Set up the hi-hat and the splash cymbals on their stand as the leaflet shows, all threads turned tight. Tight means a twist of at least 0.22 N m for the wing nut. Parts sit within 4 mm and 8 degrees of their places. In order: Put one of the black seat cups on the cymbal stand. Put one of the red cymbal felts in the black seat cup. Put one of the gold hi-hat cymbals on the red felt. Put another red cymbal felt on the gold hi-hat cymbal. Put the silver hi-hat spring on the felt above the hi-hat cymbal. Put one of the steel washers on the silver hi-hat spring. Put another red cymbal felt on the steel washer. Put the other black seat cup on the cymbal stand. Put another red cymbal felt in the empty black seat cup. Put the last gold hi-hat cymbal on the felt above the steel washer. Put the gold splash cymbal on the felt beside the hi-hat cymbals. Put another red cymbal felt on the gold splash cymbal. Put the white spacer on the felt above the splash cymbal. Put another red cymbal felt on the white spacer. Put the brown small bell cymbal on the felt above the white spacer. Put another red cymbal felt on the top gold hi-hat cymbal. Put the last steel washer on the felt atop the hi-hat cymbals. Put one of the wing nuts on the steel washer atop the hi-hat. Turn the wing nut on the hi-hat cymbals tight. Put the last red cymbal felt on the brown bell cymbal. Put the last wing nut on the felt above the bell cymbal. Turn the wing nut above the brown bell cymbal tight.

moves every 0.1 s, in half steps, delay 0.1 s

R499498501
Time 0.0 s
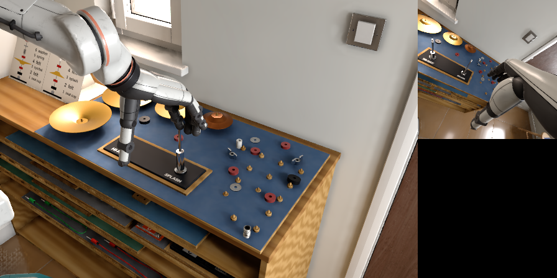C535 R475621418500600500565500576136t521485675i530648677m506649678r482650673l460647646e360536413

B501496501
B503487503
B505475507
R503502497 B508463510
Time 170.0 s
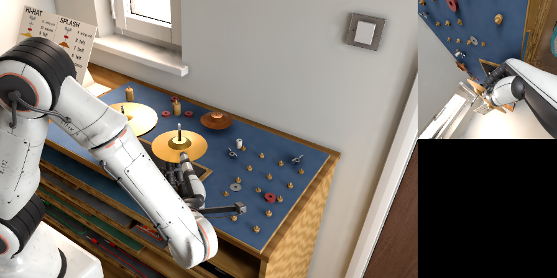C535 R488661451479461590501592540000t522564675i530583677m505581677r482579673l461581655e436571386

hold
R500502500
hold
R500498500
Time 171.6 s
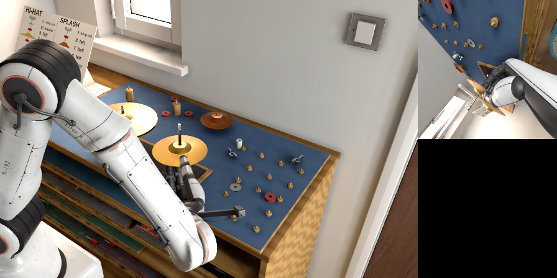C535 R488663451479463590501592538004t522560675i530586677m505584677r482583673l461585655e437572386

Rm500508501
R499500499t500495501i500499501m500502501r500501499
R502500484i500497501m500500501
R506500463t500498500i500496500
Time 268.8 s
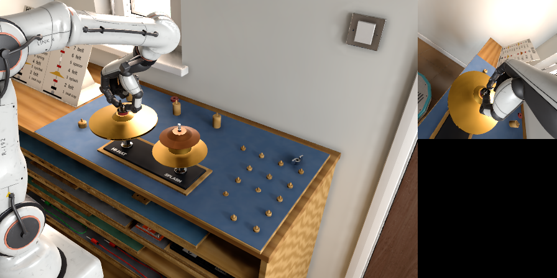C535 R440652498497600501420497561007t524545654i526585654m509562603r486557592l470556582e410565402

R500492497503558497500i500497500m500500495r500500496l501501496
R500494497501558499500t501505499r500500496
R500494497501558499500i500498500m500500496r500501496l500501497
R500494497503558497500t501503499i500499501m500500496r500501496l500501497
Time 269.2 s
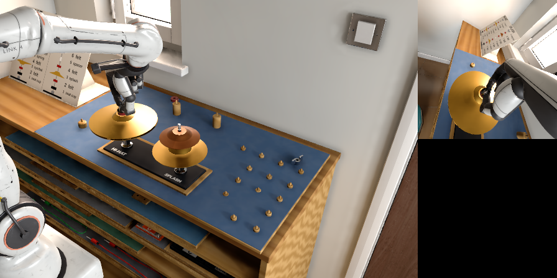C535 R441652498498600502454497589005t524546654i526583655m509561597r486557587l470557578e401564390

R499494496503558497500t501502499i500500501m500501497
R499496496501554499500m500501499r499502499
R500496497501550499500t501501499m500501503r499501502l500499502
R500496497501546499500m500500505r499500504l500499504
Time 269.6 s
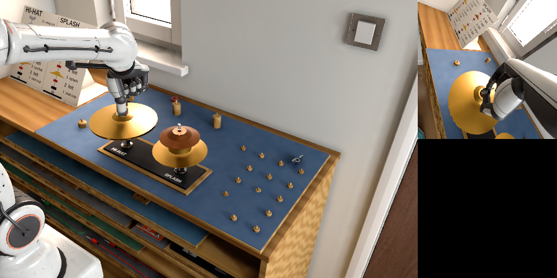C535 R441652498499600503495497600005t523546655i526584656m509562593r486558583l470558575e393565379

R499496496500544497500t501500499i500501500m500500506r500499505l501499504
R497496497500542497500m500500505r500500504l501499504
R499496499501540499500m500500504r500500503l501499503
R499496499501540499500m500500503r500500503
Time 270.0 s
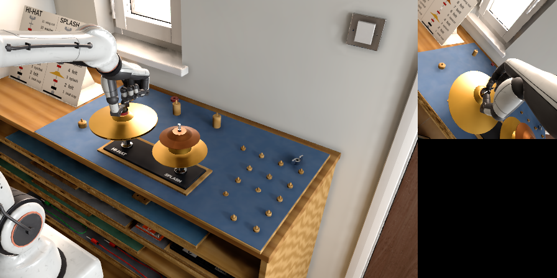C535 R441652497500600503529497596006t523546654i526585656m509562599r486558588l470557579e392566372

R497496497499540499500t502500500l500500502
R497496497499542499500m500500502
R499496499499544499500r500500501
R499496499499548499500t501500500l501500501
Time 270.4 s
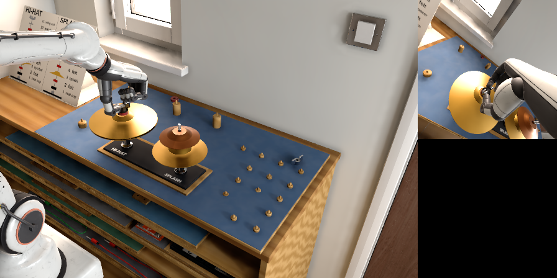C535 R441652497501600503557497582007t523546655i526586656m509562602r486558591l469556582e394567369

R499496499499554499500m500500501r500499501
R499496499499556499500
R499496499499558499500
R499496499499558499500
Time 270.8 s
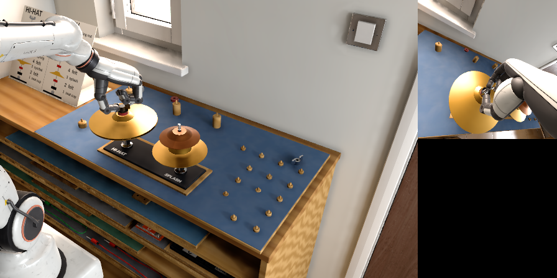C535 R441652497502600502584497554007t523546655i526586657m509561603r486557592l470556583e398565373

R499496499499560499500
R500498497500558500500
R500498497499558501500
R500498497497558500500m500500501
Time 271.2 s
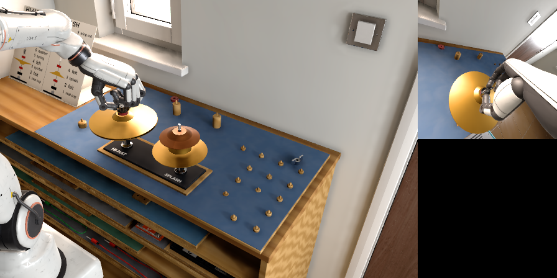C535 R441651497503600502599497513008t523545655i526587657m509561603r486557592l470556583e401564385

R500500497497556500500
R497500497497558500500
R497500497499558501500
R499500496499558501500
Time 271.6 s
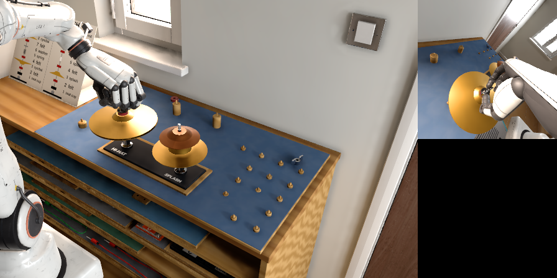C535 R440651497503600500595497469008t524545655i526587657m509561604r486557592l470556583e401565401

R499500496499558501500
R497500497499558501500
R497500497499558501500
R499500496500558500500
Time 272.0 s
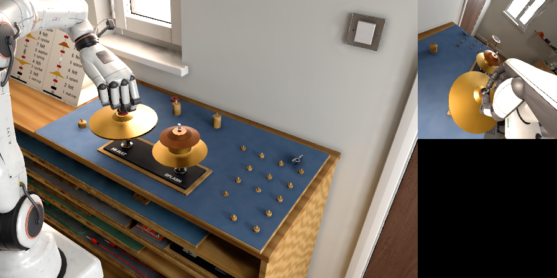C535 R440651497502600499573497432008t523545655i526587657m509561604r486557592l470556583e403567415

R499500496500558500500
R497500497499558501500
R497498497499556501500
R497498497501558501500
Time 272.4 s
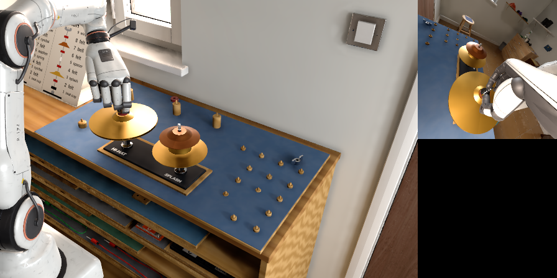C535 R440651497502600497537497407008t523544655i526586656m509561604r486557592l470556583e406572426

R497500497501558501500i499501500
R497500497500558503500
R496500499500558503500
R494498497500548500500t503503499i499500500m500500499
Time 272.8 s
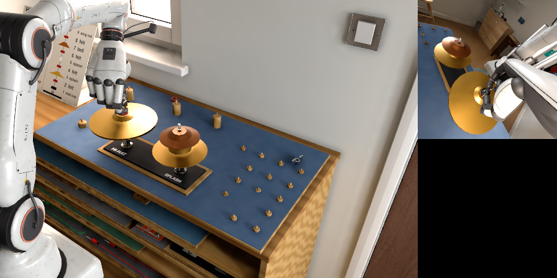C535 R440651497500600497494497400009t522544655i526586656m509561604r486557592l470556583e412575433

R496498496500530500500t502503499i500499500m500500498r500501499l500500499
R497498497501514501500t502504499i500497500m500500497r500501497l500500498
Rm500500496l500500497
Rt501503499r500500497
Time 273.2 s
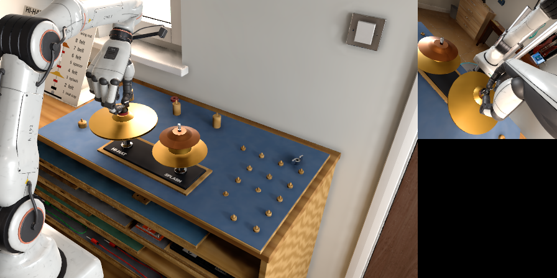C535 R439651497500600497470497405008t523544655i526586656m509561602r486558591l470556582e415577434

Ri500499499r500500499
Rt500501499m500500501l501500500
R500498497503488500500t500501500i500499500m500500501
R499498496507468499500t500500501i500499500l500500501
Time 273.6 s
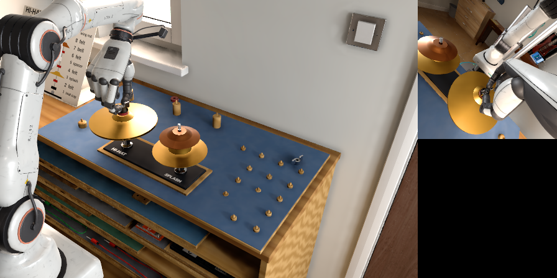C535 R439651497499600497469497405007t524545655i525585656m509561600r486558589l470556580e415577434

R499496496506452497500t500499500i500501500m500500499l499500500
R499492499499448499500t500497500i500502500
R501488499494456500500t500495500i499506500m500500501r500500501l500500501
R500480497501478499500t500495500i499507500m500500503r500500503l501500502
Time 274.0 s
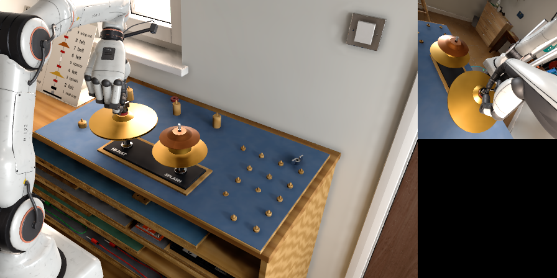C535 R439651497500600499500499400008t524545655i525586656m509561600r486558589l469556581e411574431

R501474496508494500500t500497500
R501472496508500500500m500500503r500500503l501500502
R503480497501486499500m500500503r500500502l501500502
R501492499493458499500t501500500
